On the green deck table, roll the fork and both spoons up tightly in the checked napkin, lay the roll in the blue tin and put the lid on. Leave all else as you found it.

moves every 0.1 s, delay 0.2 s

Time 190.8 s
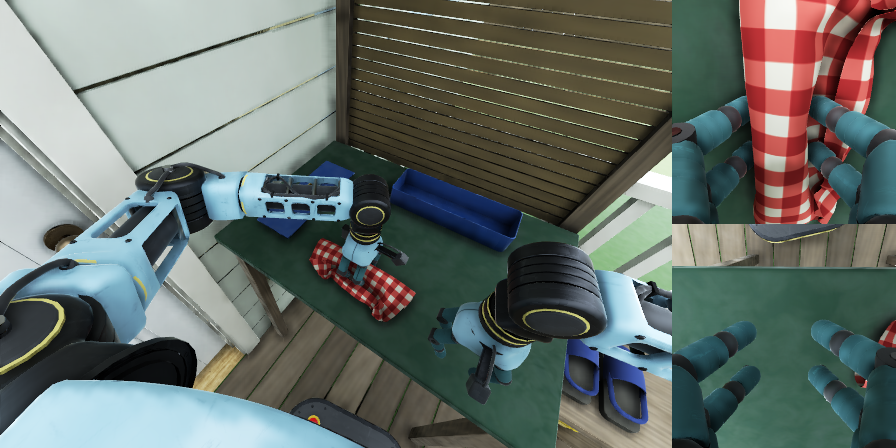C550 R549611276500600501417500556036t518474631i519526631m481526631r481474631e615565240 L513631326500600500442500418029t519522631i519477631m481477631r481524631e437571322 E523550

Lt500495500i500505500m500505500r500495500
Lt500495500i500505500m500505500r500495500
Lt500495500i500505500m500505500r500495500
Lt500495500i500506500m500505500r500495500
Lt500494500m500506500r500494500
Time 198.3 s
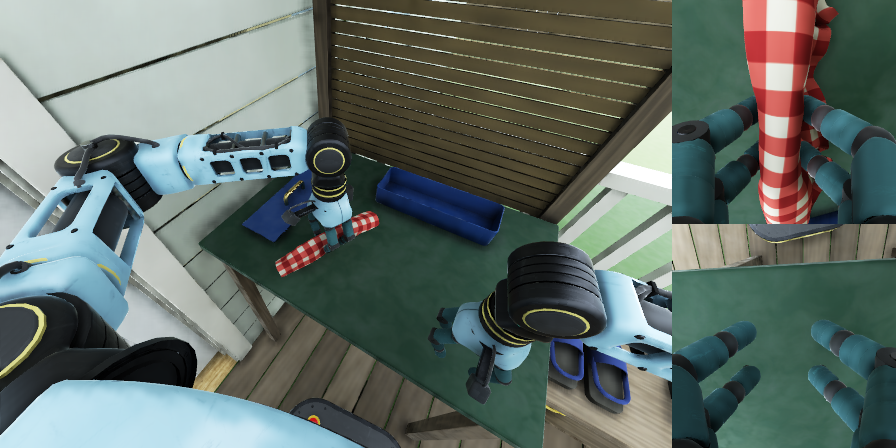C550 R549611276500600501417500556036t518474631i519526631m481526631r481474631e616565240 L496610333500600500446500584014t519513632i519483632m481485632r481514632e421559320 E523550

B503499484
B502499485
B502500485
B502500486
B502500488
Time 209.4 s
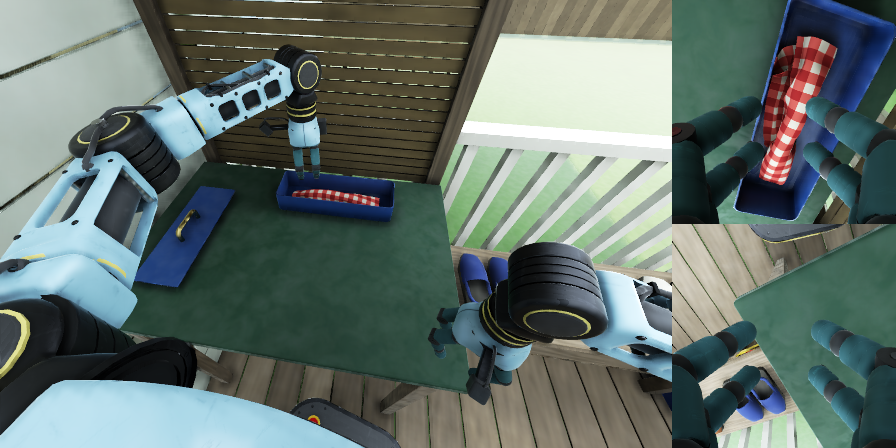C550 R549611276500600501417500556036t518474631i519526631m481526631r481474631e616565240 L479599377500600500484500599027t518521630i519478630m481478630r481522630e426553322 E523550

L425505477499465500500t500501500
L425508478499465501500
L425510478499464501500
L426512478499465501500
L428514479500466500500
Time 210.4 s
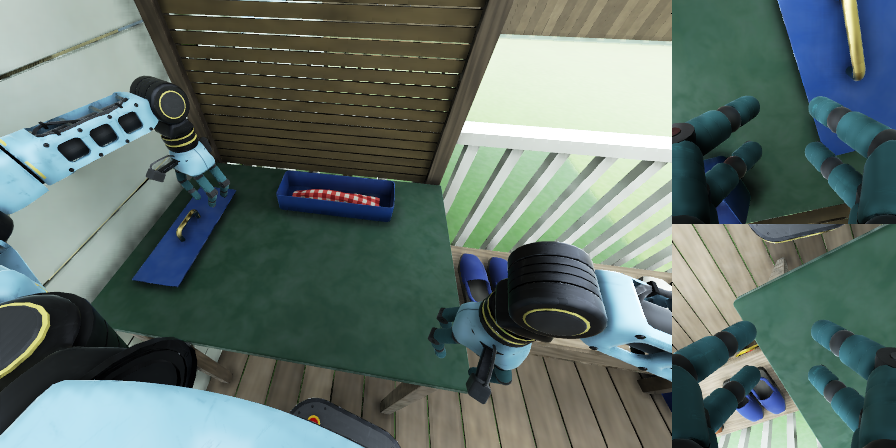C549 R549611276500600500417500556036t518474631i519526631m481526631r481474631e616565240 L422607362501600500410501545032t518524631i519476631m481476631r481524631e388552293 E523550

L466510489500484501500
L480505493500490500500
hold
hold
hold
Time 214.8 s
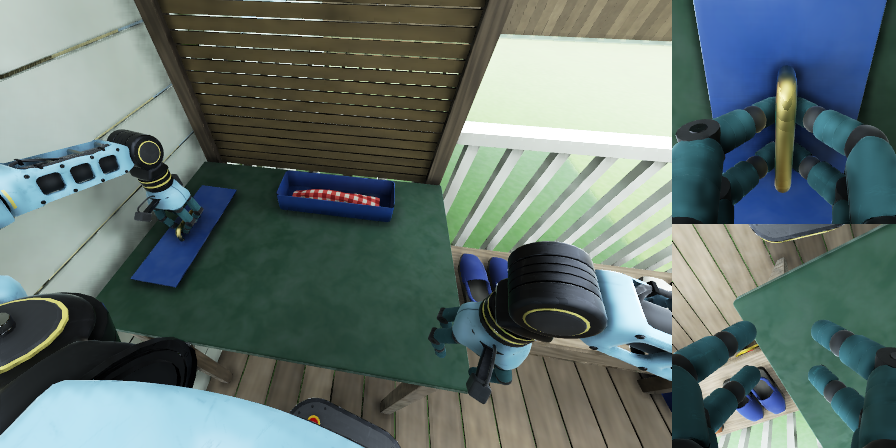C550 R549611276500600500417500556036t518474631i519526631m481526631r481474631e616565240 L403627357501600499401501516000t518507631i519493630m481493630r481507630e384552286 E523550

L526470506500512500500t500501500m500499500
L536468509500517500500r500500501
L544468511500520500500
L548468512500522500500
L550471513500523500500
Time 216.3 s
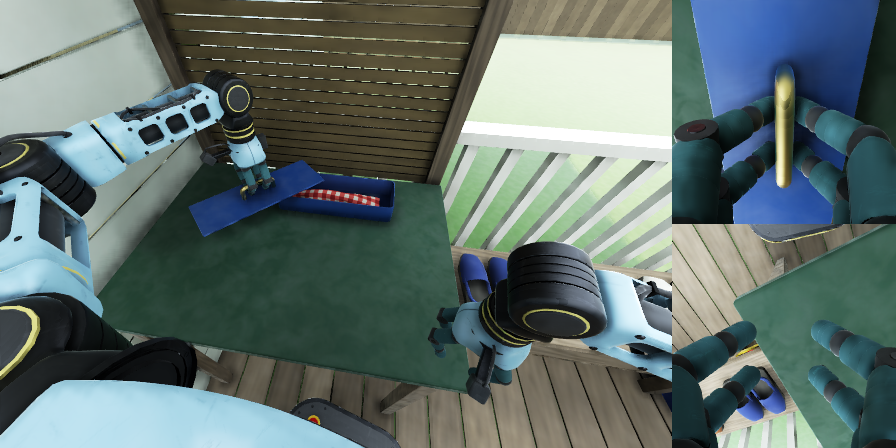C550 R549611276500600500417500556036t518474631i519526631m481526631r481474631e616565240 L453607371500600499444501583001t518509631i519491630m481491631r481509631e405555312 E523550

L560498515500528500500
L559499515501528500500
L559500515501527500500
L558502514501527499500
L555504513501525499500
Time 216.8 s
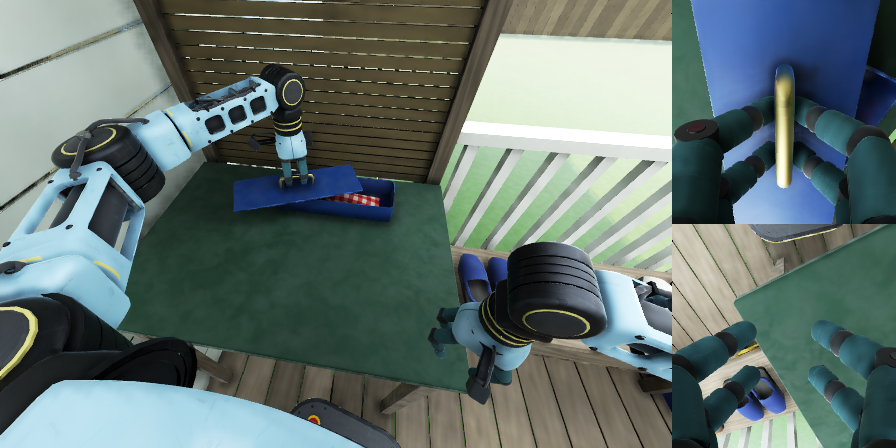C550 R549611276500600501417500556036t518474631i519526631m481526631r481474631e616565240 L476607378499600499480501598001t518509631i519491630m481491631r481510631e425556322 E523550

L545505511501521499500
L533505508501516500500
L519503504
L509501501501505500500
hold
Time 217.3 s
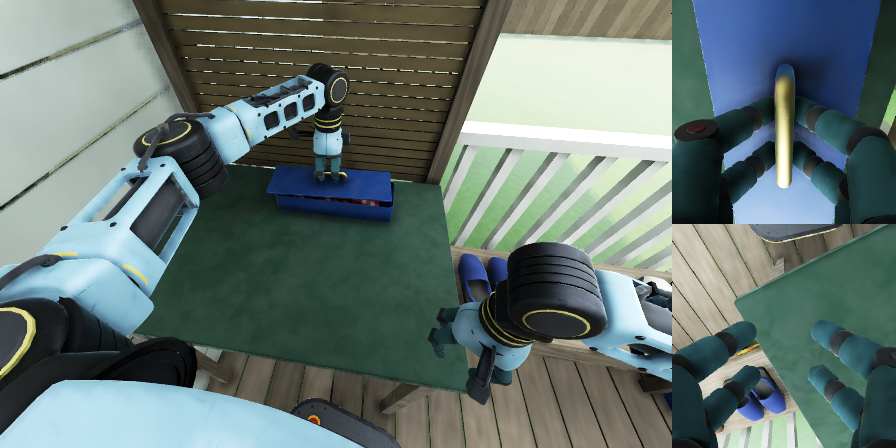C550 R549611276500600501417500556036t518474631i519526631m481526631r481474631e615565240 L496609383500600499513501599001t518509631i519491630m481491631r481510631e446556325 E523550

hold
hold
hold
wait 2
L498499499
hold
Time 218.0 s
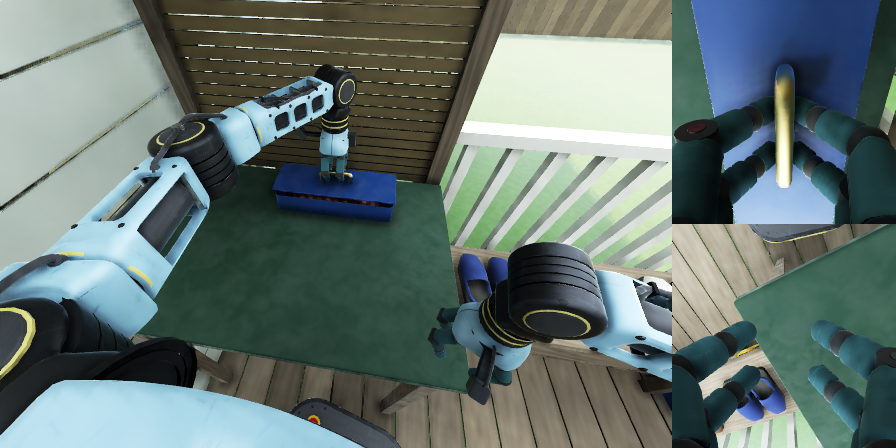C550 R549611276500600501417500556036t518474631i519526631m481526631r481474631e615565240 L499609384500600500517500599001t518509631i519491630m481491631r481510631e450556325 E523550

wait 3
L500499498
L500500498
L500501498
L501502498500499500500
L501503498
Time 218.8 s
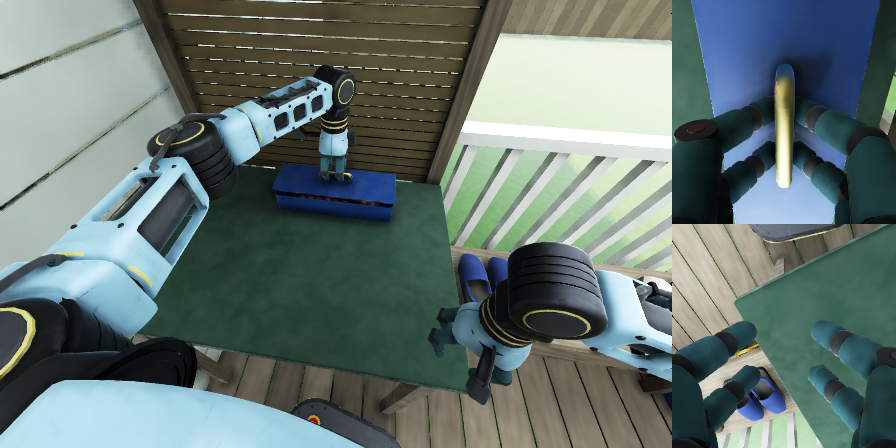C550 R549611276500600501417500556036t518474631i519526631m481526631r481474631e615565240 L499609384500600500517500599001t518509631i519491630m481491631r481510631e449556325 E523550

L501504498
L501505498
L500506498
L500507498
L500507498
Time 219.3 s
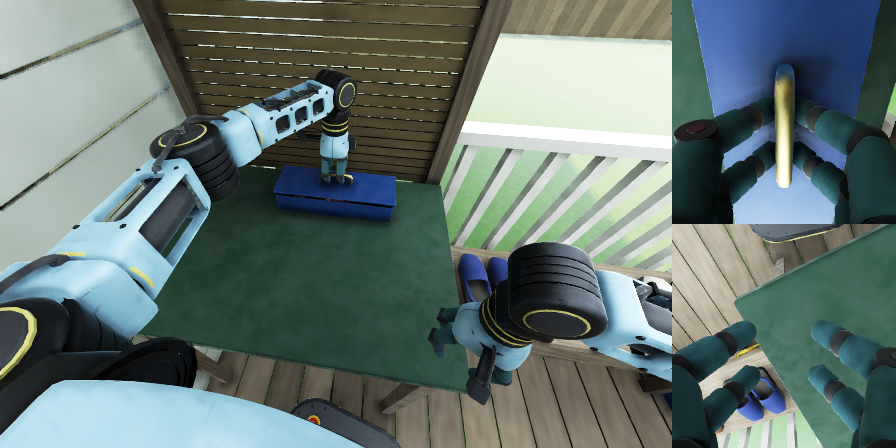C550 R549611276500600501417500556036t518474631i519526631m481526631r481474631e615565240 L499611384500600499516501599001t518509631i519491630m481491631r481510631e450557325 E523550

L499505498
L499504498
hold
hold
Lt500501501i500499501m500499501r500500501
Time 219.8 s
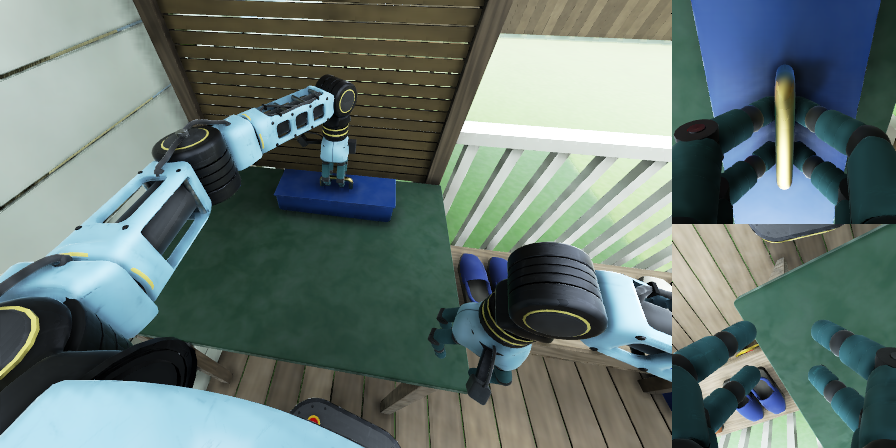C550 R549611276500600501417500556036t518474631i519526631m481526631r481474631e615565240 L499614384500600500516501599001t518509631i519491630m481491630r481509631e450558325 E523550

L500500499
hold
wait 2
L499501498t500507500i500493500m500493500r500508500
L499503498t500513500i500487500m500487500r500514500
L499505499
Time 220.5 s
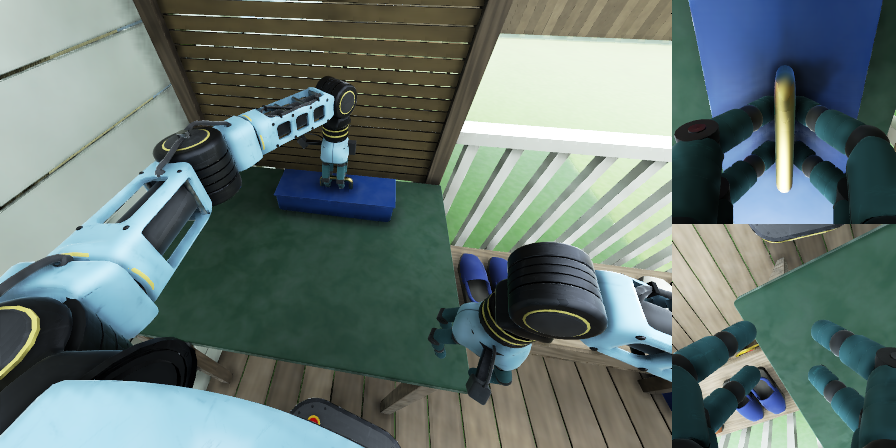C550 R549611276500600501417500556036t518474631i519526631m481526631r481474631e615565240 L499614384500600499516501599003t518510632i519490631m481490631r481510632e450558325 E523550

L500505499
hold
Lt500502500i500498500
L500502499r500502500
Lt500502500
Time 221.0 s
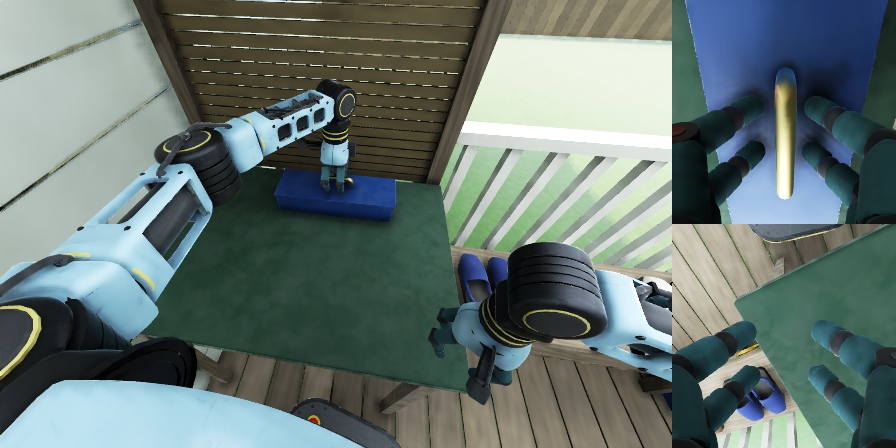C549 R549611276500600501417500556036t518474631i519526631m481526631r481474631e616565240 L499616384500600500516500599027t518521631i519478631m481478631r481522631e450559325 E523550

Lm500499500r500502500
Lt500503500r500502500
Lt500508500i500494500m500493500r500508500
L500499499t500509500i500493500m500492500r500509500
L500495499t500508500i500492500m500492500r500509500
L499489499t500505500i500494500m500494500
L499481498t500501500i500499500m500499500r500501500
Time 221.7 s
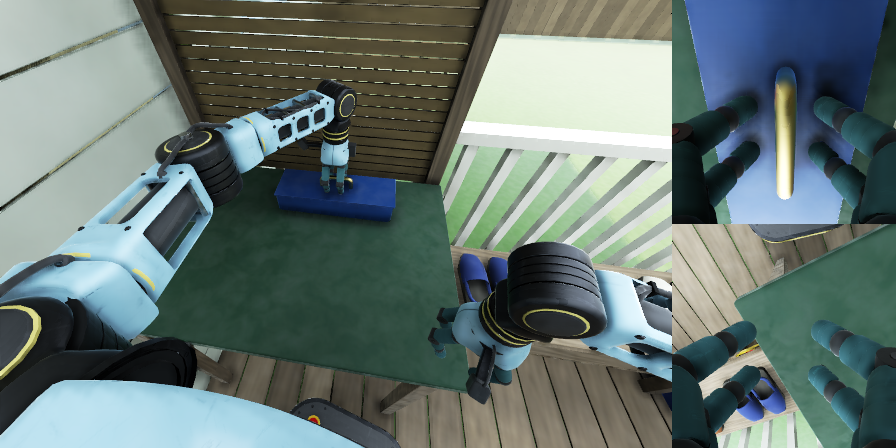C549 R549611276500600501417500556036t518474631i519526631m481526631r481474631e615565240 L499616384500600500516501599039t519529631i519473631m481473631r481528631e450559325 E523550

L499475497t500497500i500501500m500501500r500498500
L499471495t500506500i500493500m500493500r500506500
L498468490t500512500i500486500m500487500r500512500
L497466484i500487500
L496465475
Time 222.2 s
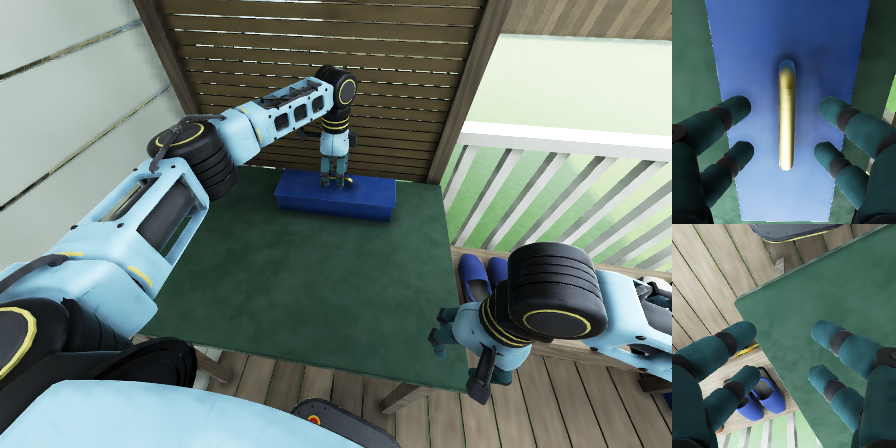C550 R549611276500600501417500556036t518474631i519526631m481526631r481474631e615565240 L499608383500600500516500599049t519533631i519468631m481468631r481532631e449556325 E523550

L494465468r500504500
L493469461
L492473456e469493497
L492478454e469493494
L493481455
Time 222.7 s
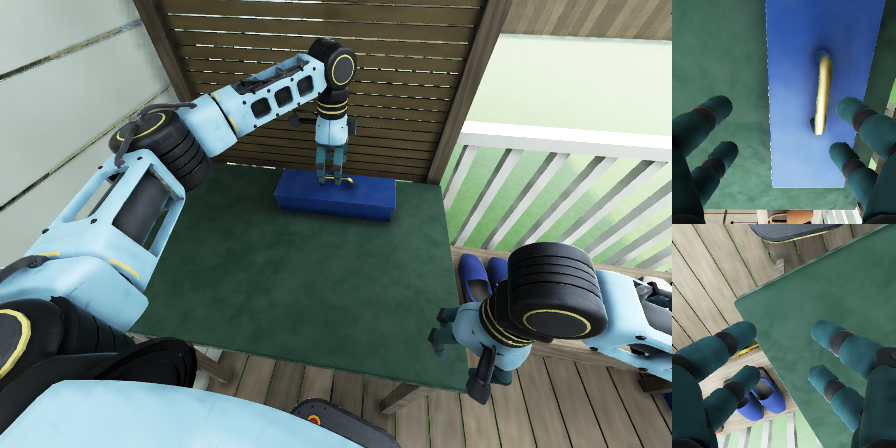C550 R549611276500600501417500556036t518474631i519526631m481526631r481474631e615565240 L497595373500600500516500599069t519543631i519458631m481458631r481542631e440553325 E523550

L494486462
L495490471
L497494482
hold
L499498496
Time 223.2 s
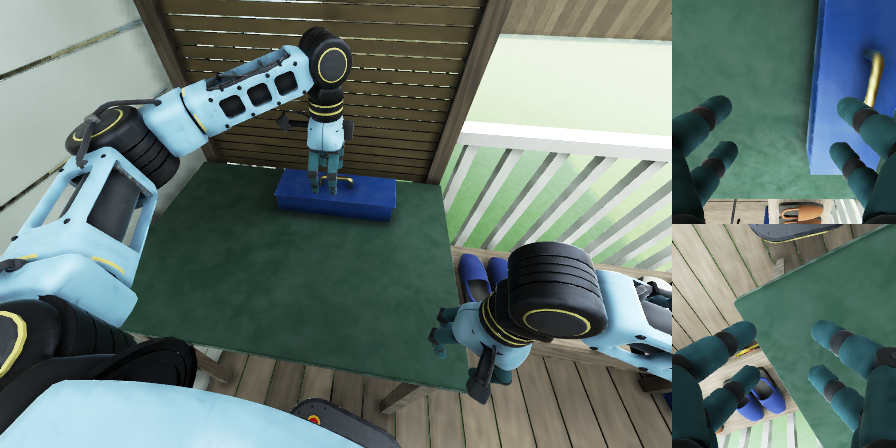C550 R549611276500600501417500556036t518474631i519526631m481526631r481474631e616565240 L495588358500600500516500599069t519543631i519457631m481457631r481543631e429551323 E523550

hold
hold
hold
hold
hold
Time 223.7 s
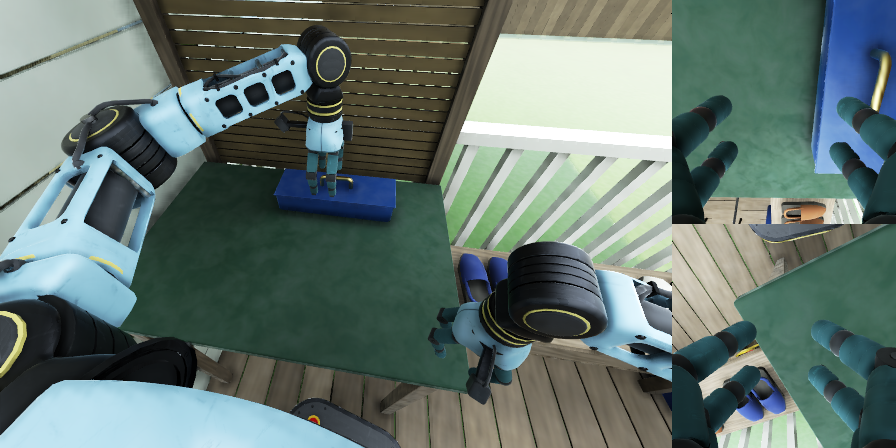C550 R549611276500600501417500556036t518474631i519526631m481526631r481474631e616565240 L495588357500600500516500599069t519543631i519457631m481457631r481543631e428550323 E523550

hold
hold
hold
hold
hold
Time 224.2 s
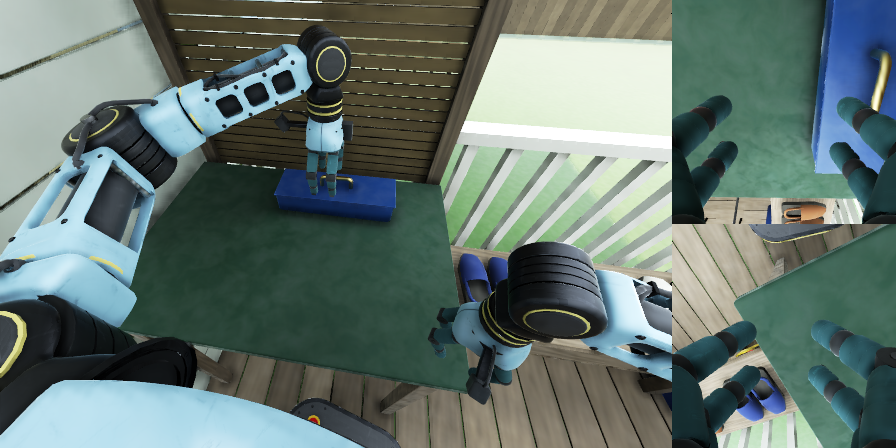C550 R549611276500600501417500556036t518474631i519526631m481526631r481474631e616565240 L495588357500600500516501599069t519543631i519457631m481457631r481543631e428550323 E523550

done
